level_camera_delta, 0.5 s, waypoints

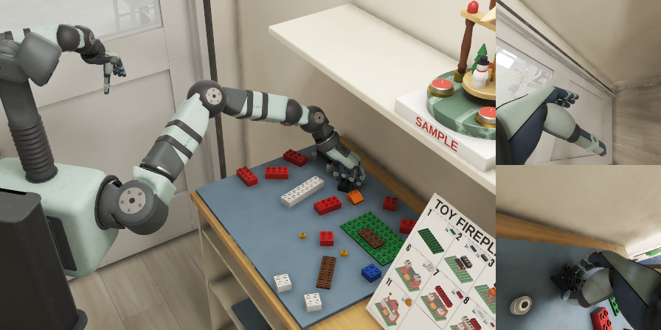R 214 1031 1272, 1 100 0, 90 -1 -43, 36, tips 13 15 105, 20 64 105, 5 63 106, -8 34 56. L -417 829 1498, 0 100 0, -28 0 -96, 81, tips 13 10 103, 18 -89 104, 3 -89 105, -11 -90 102. Base. Camera 1063, -3 61 80, 100 5 0

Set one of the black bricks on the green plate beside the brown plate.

R500499500499500500478t501517497i500491499m500490497r500500498 L500500500 B500500500
